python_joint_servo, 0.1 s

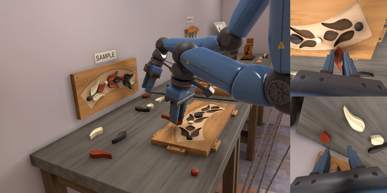R joints 10 24 68 17 -73 -62, 654 -254 67, 36 22 -91, -73 66 -14, 46. L joints -33 -12 114 0 -87 20, 365 32 64, 22 -14 -96, 24 97 -9, 24. Torso joints 746. Base. Camera 68 689 366, 51 -81 -30, -85 -52 -7
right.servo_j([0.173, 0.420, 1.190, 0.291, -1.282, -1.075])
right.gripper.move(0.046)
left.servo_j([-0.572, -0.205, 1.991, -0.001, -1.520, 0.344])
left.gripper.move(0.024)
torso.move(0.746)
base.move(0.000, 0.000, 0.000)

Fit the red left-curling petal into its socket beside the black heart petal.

right.servo_j([0.207, 0.487, 1.065, 0.327, -1.231, -0.994])
left.servo_j([-0.605, -0.175, 1.967, 0.001, -1.547, 0.207])
left.gripper.move(0.000)
